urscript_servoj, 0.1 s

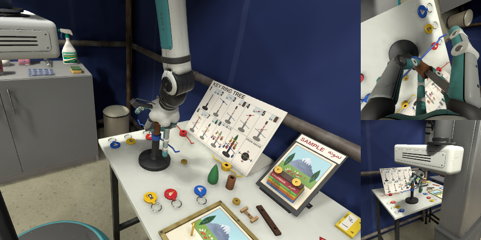R joints 38 55 114 53 37 -90, 435 -140 913, 14 50 -86, 99 -1 16, 24, tips 0 -18 146, 89 -29 145, 14 17 148, -11 16 146, -99 -32 141. Torso joints 879. Base. Camera 35 -673 1291, 62 64 -45, 76 -64 11
servoj([0.6631, 0.9588, 1.9825, 0.9226, 0.6426, -1.5657])
rq_move(216)
set_thumb([0.000, -0.018, 0.146])
set_index([0.089, -0.029, 0.145])
set_middle([0.014, 0.017, 0.148])
set_ring([-0.011, 0.016, 0.146])
set_little([-0.099, -0.032, 0.141])
set_torso([0.879])
set_base([0.000, 0.000, 0.0000])

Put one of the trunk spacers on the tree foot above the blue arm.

servoj([0.6626, 0.9668, 1.9759, 0.9255, 0.6422, -1.5693])
rq_move(241)
set_thumb([0.001, -0.001, 0.137])
set_index([0.092, -0.030, 0.144])
set_middle([0.000, -0.002, 0.135])
set_ring([-0.003, 0.004, 0.139])
set_little([-0.102, -0.033, 0.139])
